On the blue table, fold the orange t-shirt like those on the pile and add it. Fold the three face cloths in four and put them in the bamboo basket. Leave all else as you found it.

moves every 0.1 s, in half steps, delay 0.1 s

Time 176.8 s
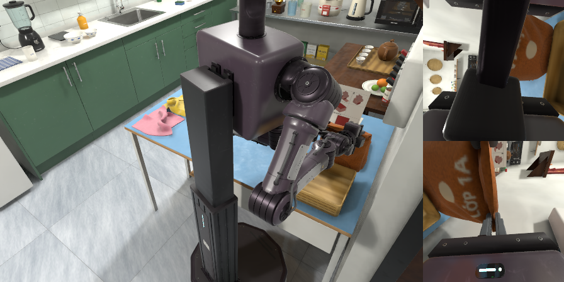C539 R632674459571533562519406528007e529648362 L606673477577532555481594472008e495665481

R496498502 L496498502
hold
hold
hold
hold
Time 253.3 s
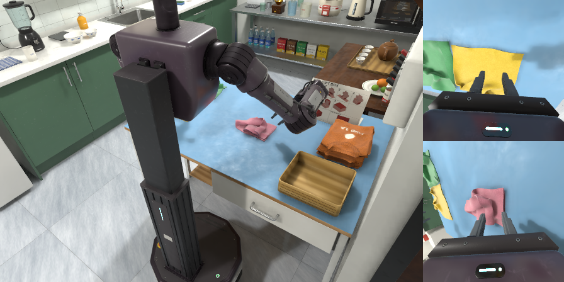C539 R567712540457581539566558452036e567643447 L455704600507599512449514415039e424666510

R472498527500492500500 B500498482
R470498529500492500500 B501498481
R469498530500492500500 B501497480
R470498533500492500500 B501497479
R467498534500492500500 B501497478
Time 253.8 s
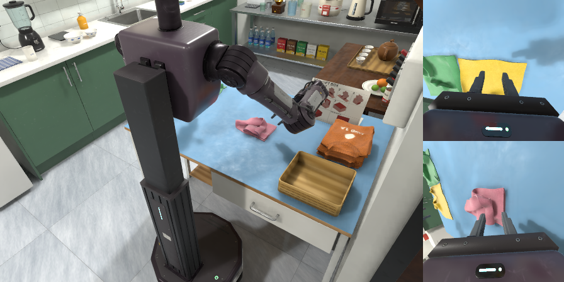C539 R567712540457581539566558453036e566644448 L465705600508599511443514419039e428666511

R465498535501492498500 B501497477
R462498535501490498500 B500497477
R464498536500490500500 B500497477
R464498536500490500500 B501496477
R466498536500492500500 B501496477
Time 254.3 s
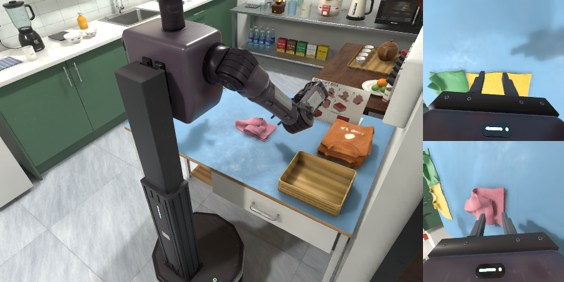C539 R567712540457581539567558453036e565644448 L480704597509599510436514425039e436666513

R467498534500492500500 B501497477
R468498532500492500500 B501498478
R467498531500492500500 B501497479
R469496530500492500500 B500497480
R472496527501492498500 B500498482
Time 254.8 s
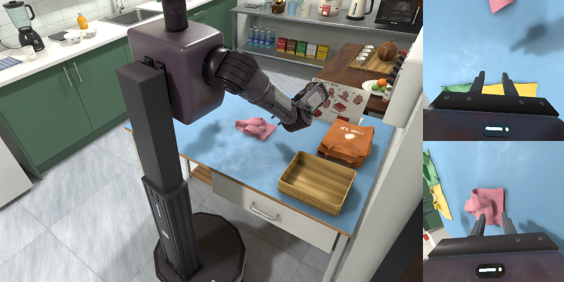C539 R567712540457581539566558452036e564643449 L493705594510599510430514430039e442666514

R475498525501494498500 B501498484
R476498523500494500500 B501498485
R481500519500494500500 B500498487
R483498516500496500500 B500498489
R485496512500498500500 B501499491
